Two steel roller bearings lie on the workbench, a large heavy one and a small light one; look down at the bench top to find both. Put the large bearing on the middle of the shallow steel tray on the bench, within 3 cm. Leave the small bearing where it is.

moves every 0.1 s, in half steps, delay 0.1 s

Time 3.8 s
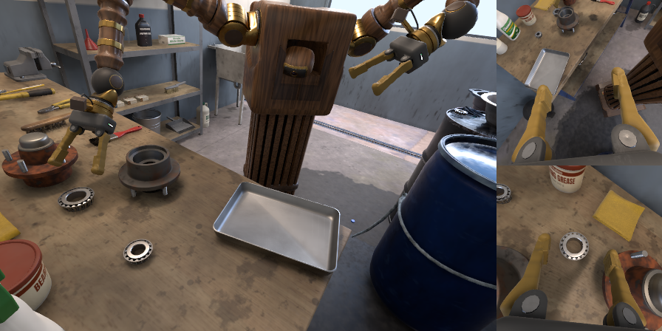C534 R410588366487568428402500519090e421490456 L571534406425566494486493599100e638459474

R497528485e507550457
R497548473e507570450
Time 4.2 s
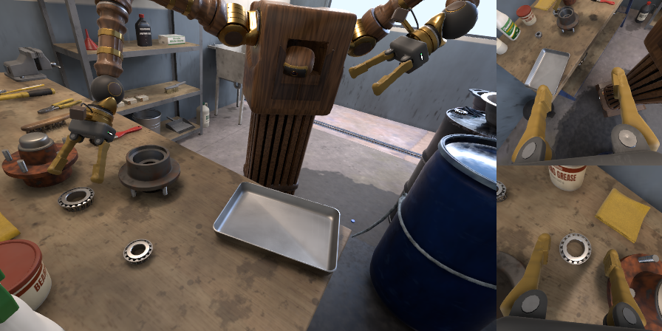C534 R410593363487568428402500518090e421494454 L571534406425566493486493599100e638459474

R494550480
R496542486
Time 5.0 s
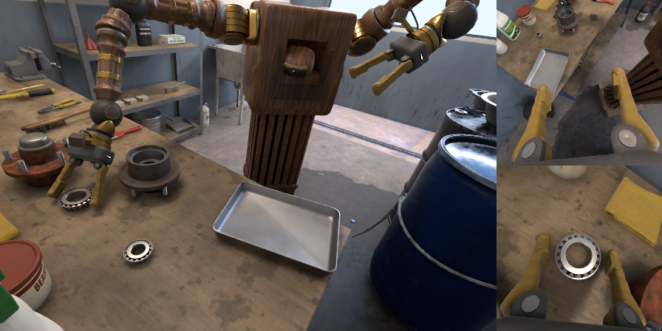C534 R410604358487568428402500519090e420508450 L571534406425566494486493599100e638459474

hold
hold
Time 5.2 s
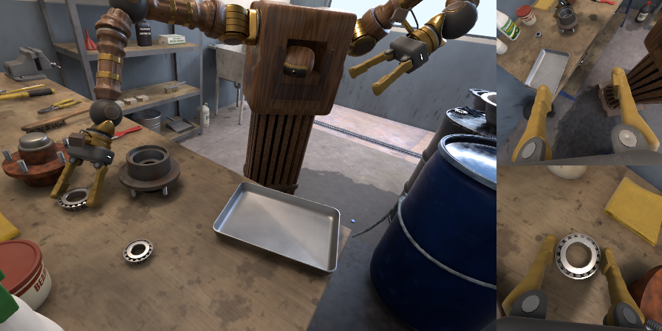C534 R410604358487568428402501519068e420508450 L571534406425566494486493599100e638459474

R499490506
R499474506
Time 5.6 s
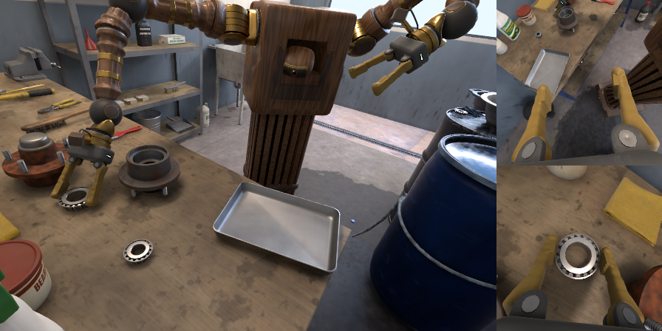C534 R410603358487568428402501518068e420507450 L571534406425566494486493599100e638459474

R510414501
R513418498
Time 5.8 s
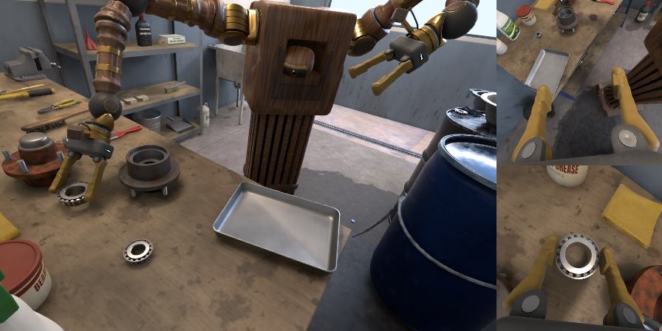C534 R411598357487568428402500518068e421504450 L571534406425566494486493599100e638459474

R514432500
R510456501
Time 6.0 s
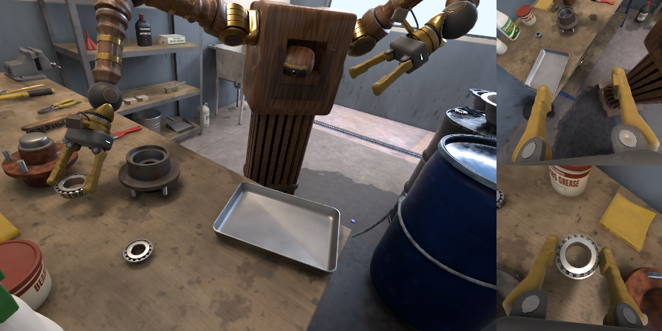C534 R412592357487568428402500518068e422498451 L571534406425566494486493599100e638459474

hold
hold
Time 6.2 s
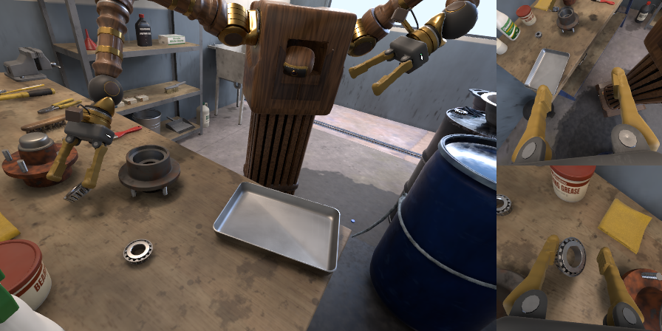C534 R413589356486568428402500518065e423494450 L571534406425566494486493599100e638459474

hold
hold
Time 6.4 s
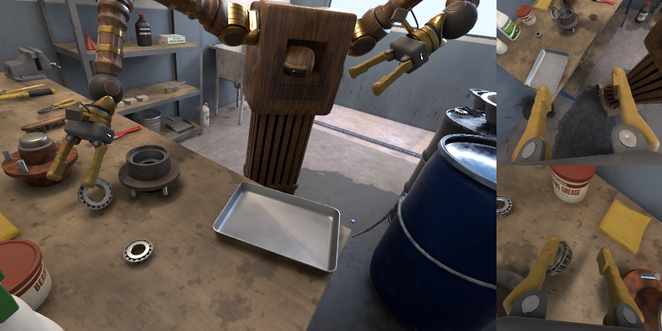C534 R413589356486568428402500518065e424493450 L571534406425566494486493599100e638459474

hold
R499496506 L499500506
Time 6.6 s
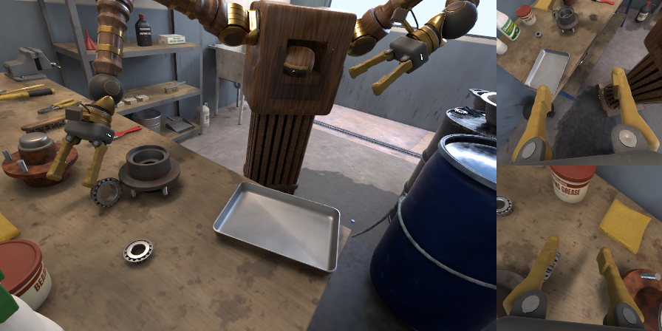C534 R413589356486568428402500518065e424493450 L571534406425566494486493599100e638459474

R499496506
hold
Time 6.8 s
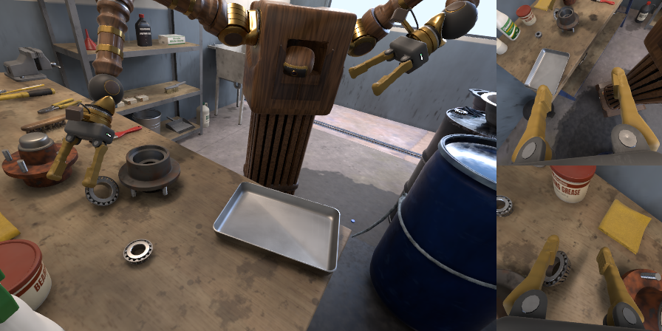C534 R414589356486568428402500518065e424493450 L571534406425566494486493599100e638459474

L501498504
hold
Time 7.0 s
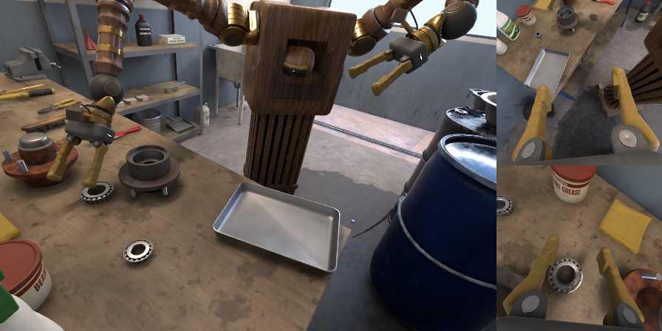C534 R414589356486568428402500518065e424493450 L571534406425566494486493599100e638459474

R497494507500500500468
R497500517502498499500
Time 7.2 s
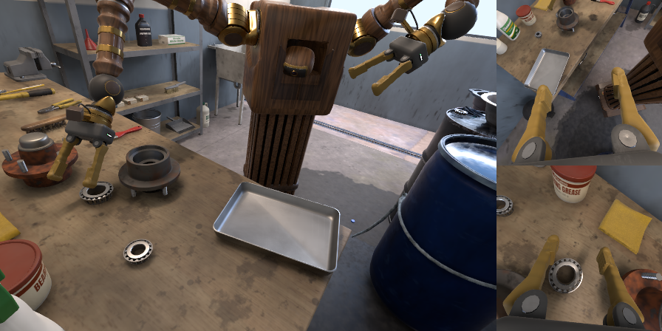C534 R414589356486568428402500518065e424493450 L571534406425566494486493599100e638459474

R495510532504492499500
R493518548506488501500
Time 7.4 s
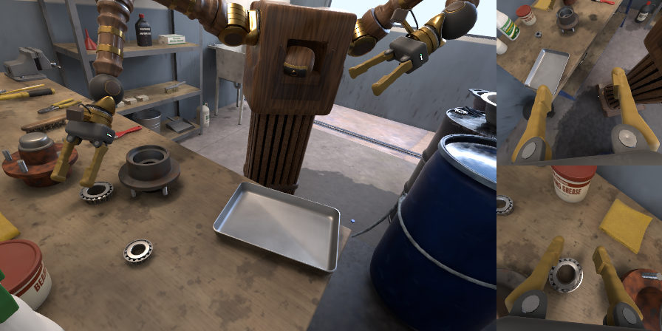C534 R414589357487569428402500518041e424494450 L571534406425566494486493599100e638459474

R491524559507484500500
R491528556507486500500
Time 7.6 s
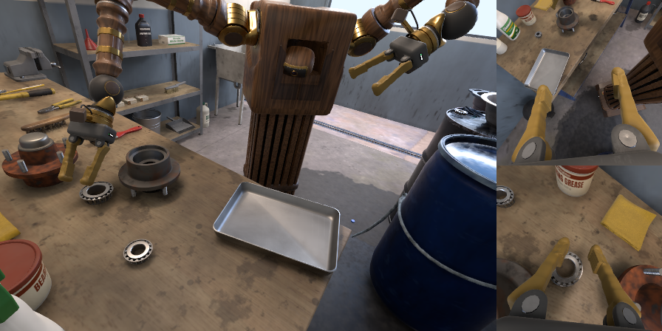C534 R414591360490570429401500514033e422495452 L571534406425566494486493599100e638459474

R494532545506488498500
R495532529
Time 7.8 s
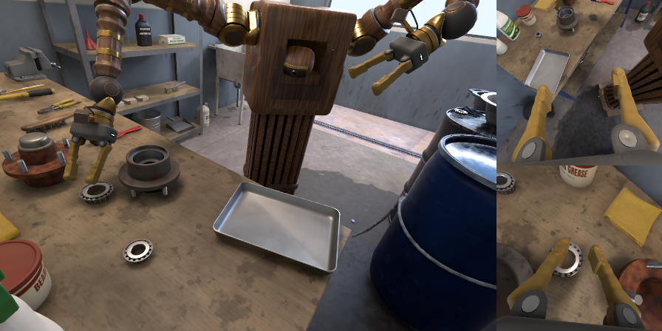C534 R413594364493571430401500510033e419496456 L571534406425566494486493599100e638459474

R495532518
R495526511
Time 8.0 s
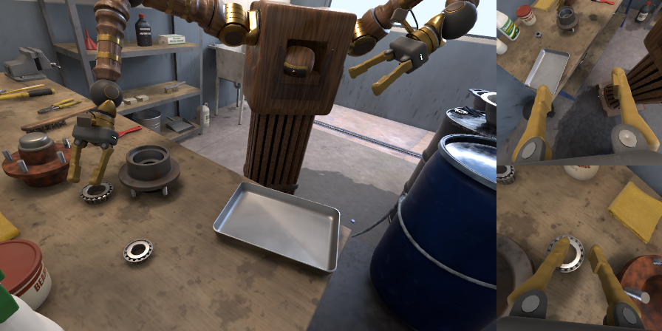C534 R413597366494572431400500508033e417499458 L571534406425566494486493599100e638459474

R496522508
R496514505
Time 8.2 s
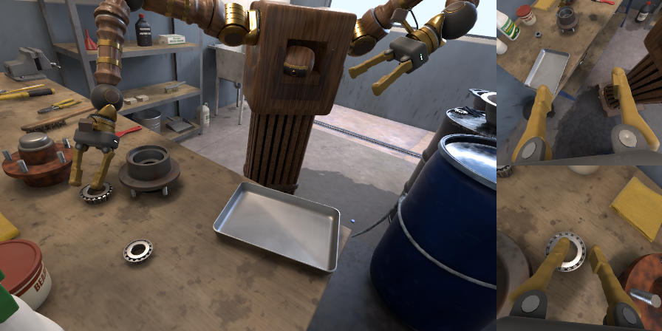C534 R413600366495572431400500508033e416502458 L571534406425566494486493599100e638459474

R496510505
hold
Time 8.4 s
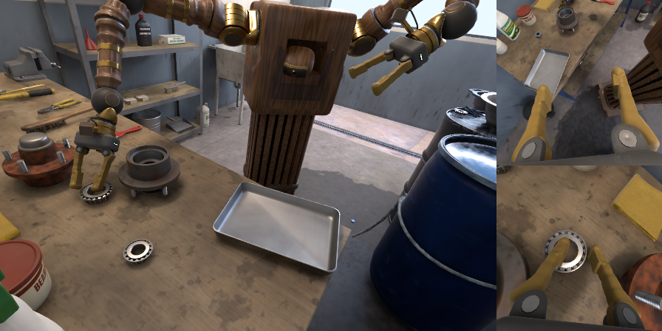C534 R413602366495572431400500508033e416504458 L571534406425566494486493599100e638459474

hold
hold
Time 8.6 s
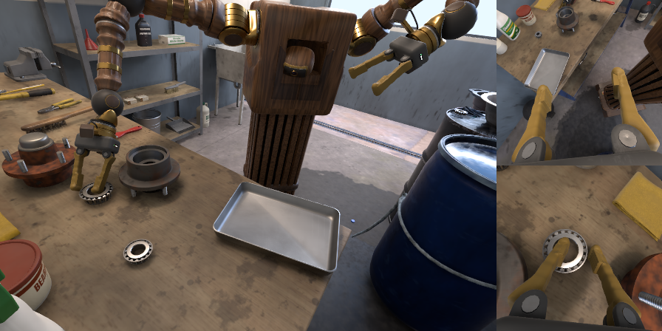C534 R413603366495572431400500508033e416505457 L571534406425566494486493599100e638459474

R497492507498500501466
hold
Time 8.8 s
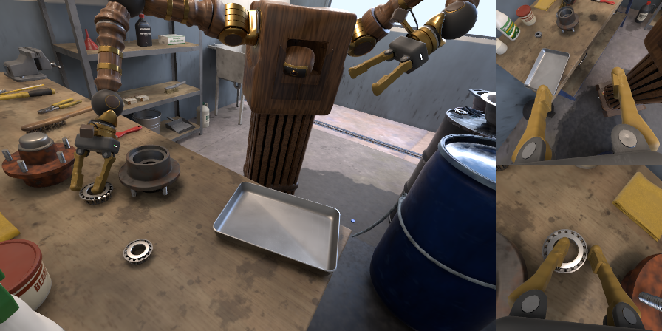C534 R413603366495572431400500508033e416505457 L571534406425566494486493599100e638459474

hold
hold
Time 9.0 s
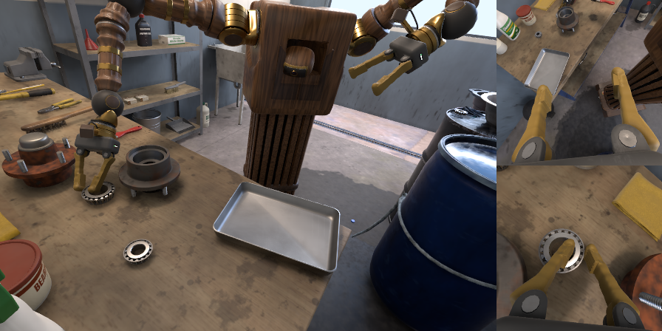C534 R413603366495572431400500508016e416505458 L571534406425566494486493599100e638459474

hold
R497480507501500502500
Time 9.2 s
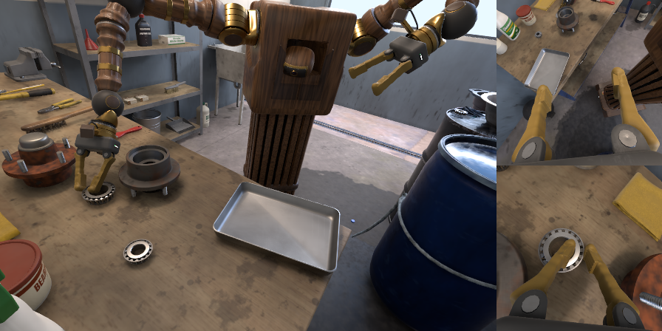C534 R413603366495572431400500508015e416505458 L571534406425566494486493599100e638459474

R499462506
R501438502
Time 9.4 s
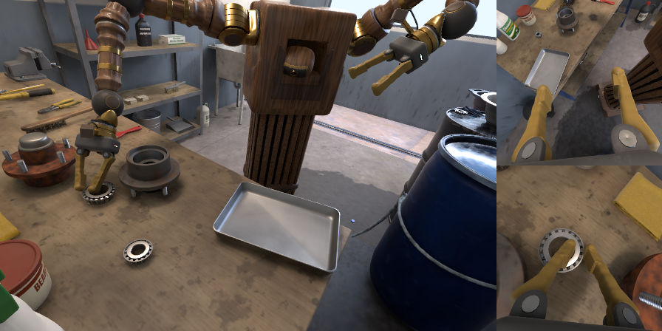C534 R413603366495572431400500508015e416505458 L571534406425566494486493599100e638459474

R505418497
R507414493
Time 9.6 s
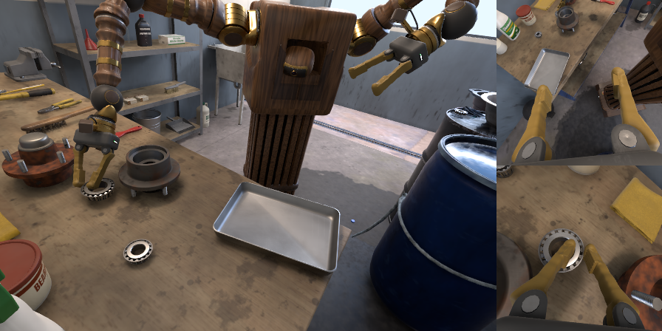C534 R413598365495572431400500508014e417502457 L571534406425566494486493599100e638459474

R508424490
R506446491
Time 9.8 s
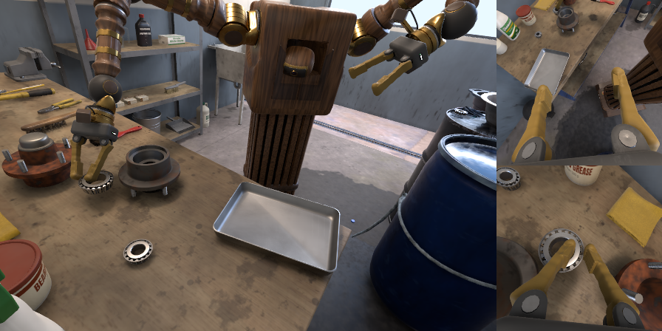C534 R414592364495572431400500508014e418496457 L571534406425566494486493599100e638459474

hold
hold
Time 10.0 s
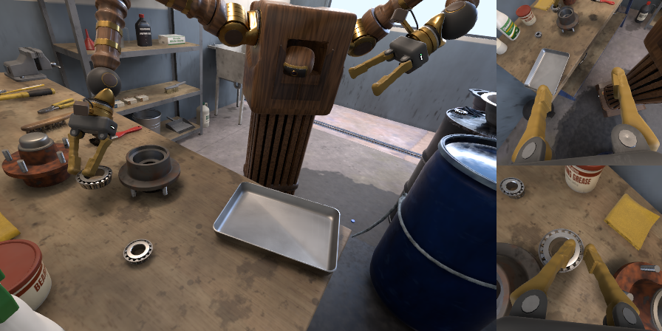C534 R415588363494572431400500508014e420492457 L571534406425566494486493599100e638459474

hold
hold
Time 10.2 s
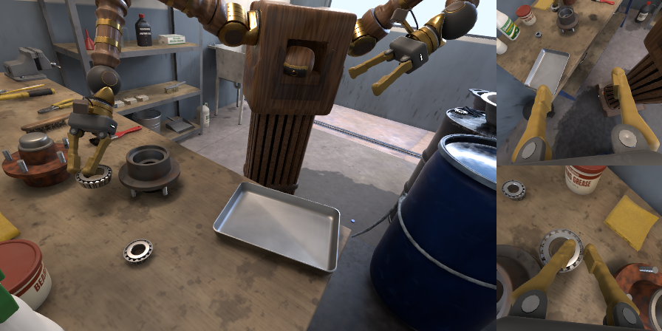C534 R415588363494572431400500508014e420491456 L571534406425566494486493599100e638459474

R513492487
R533492466
R562494442500498500500
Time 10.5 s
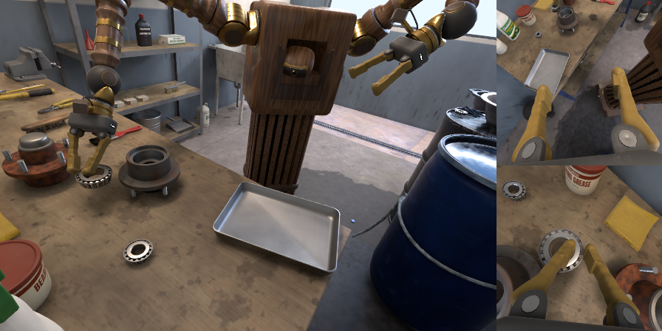C534 R415588362494572431400500508014e421491456 L571534406425566494486493599100e638459474

R588496430500494500500
R612496431
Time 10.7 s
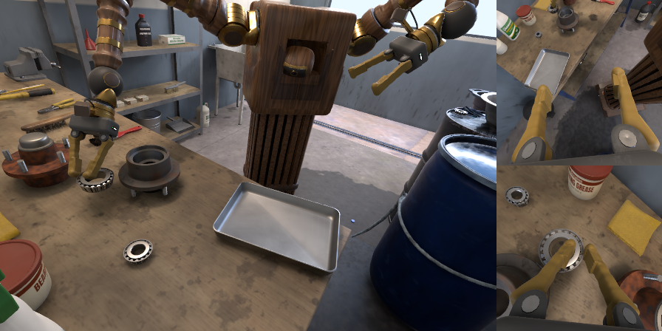C534 R419587358494572431400500508014e424491451 L571534406425566493486493599100e638459474

R628496440499492498500
R641496455499492498500
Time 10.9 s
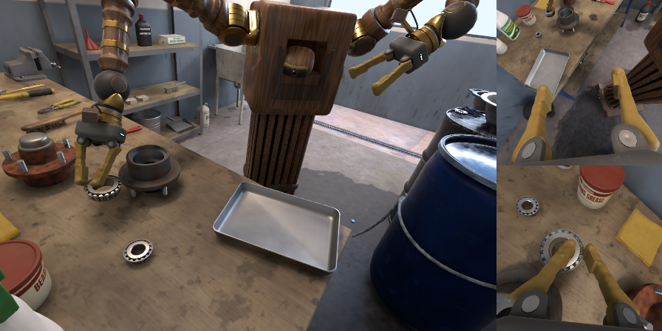C534 R427588352495572431400500506014e430490445 L571534406425566493485493599100e638459474

R648496470499492498500
R650496485499492498500
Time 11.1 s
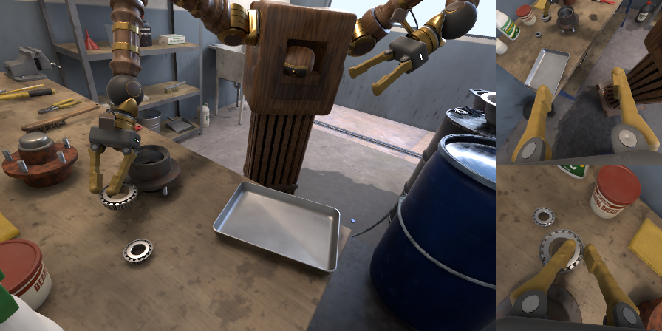C534 R438588347497572431400500504014e436489439 L571534406425566493485493599100e638459474

R651496496500492500500e618492429
R649494507500492500500e621492437
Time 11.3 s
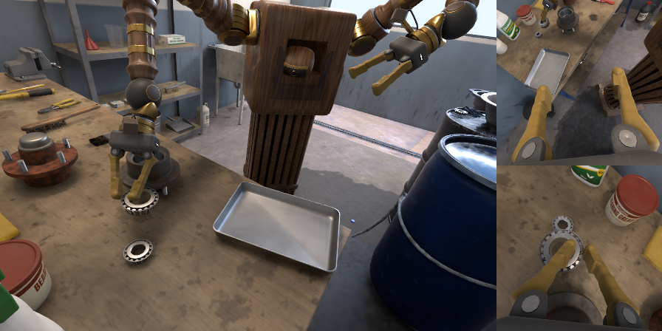C534 R450588345499572431400500502014e443487434 L571534406425566494486493599100e638459474

R649496514500490500500e623494443
R647496520500490500500e617498452
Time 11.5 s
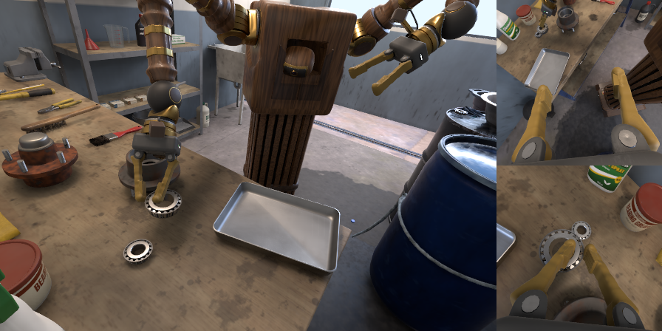C534 R462587345500572431400500500014e451485431 L571534406425566494486493599100e638458474

R649496522500492500500e613504457
R649496522500492500500e616508462
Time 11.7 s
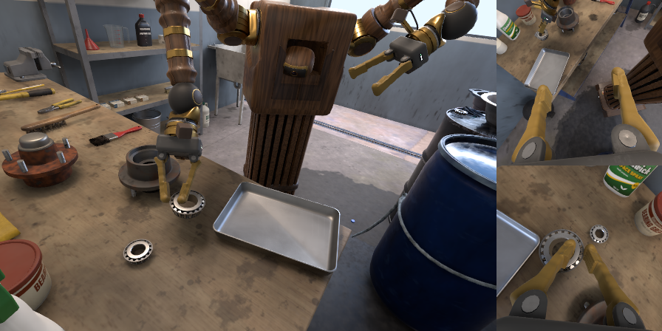C534 R473587346502572431400500497014e458483428 L571534406425566494486493599100e638459474

R648498524
R647498523500494500500
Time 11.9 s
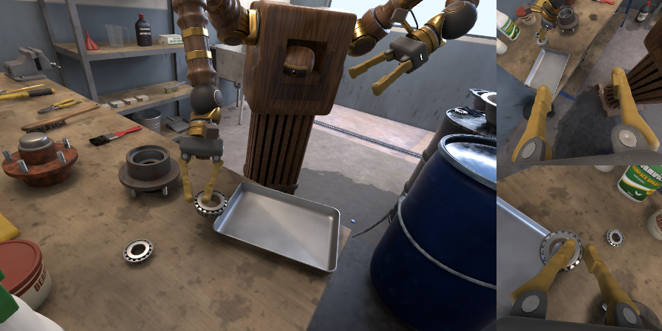C534 R485587347503572431400500495014e466482426 L571534406425566494486493599100e638459474

R647502523
R639518521e638534476
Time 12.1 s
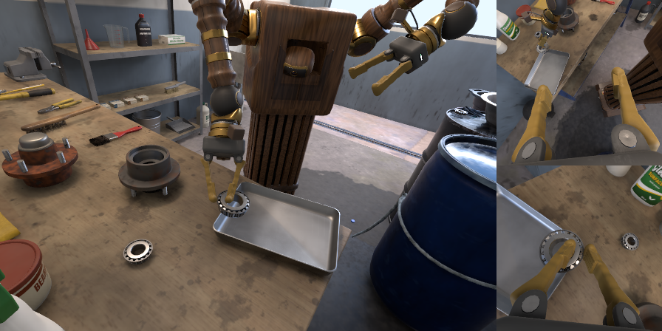C534 R497587349504572431400500494014e474481425 L571534406425566494486493599100e638459474

R624540521e629554474
R590560517e599572473
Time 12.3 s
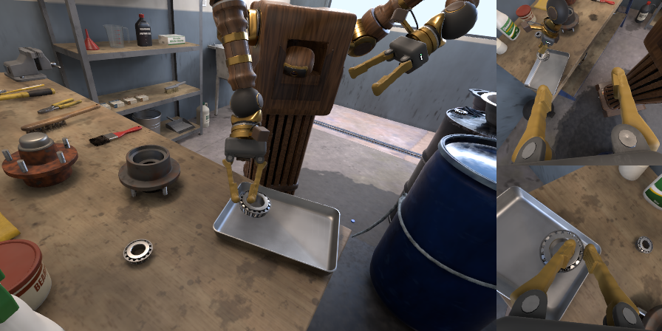C534 R508588350505572431400500493014e484481424 L571534406425566494486493599100e638459474

R557568513e565582471
R527560508e538578475
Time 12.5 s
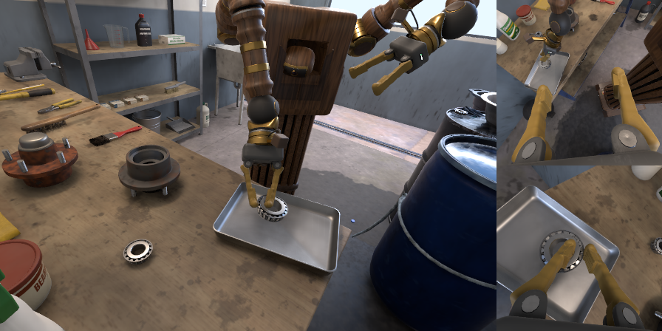C534 R517592351505572431400500493014e492485422 L571534406425566494486493599100e638458474

R509546506
R502528506
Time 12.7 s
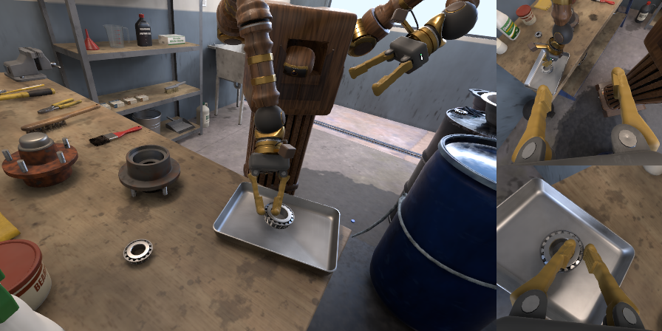C534 R520598352505572431400500493014e495489421 L571534406425566494486493599100e638458474

hold
hold
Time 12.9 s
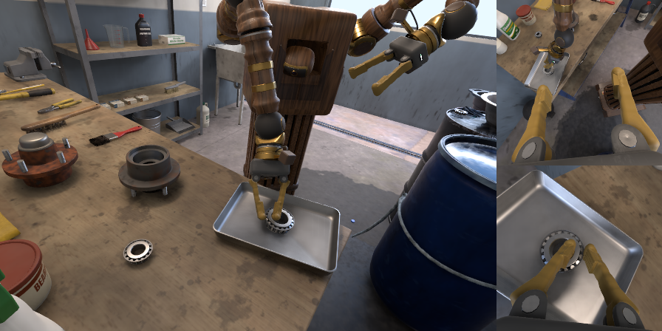C534 R521601352505572431400500492014e495492420 L571534406425566494486493599100e638459474

hold
hold
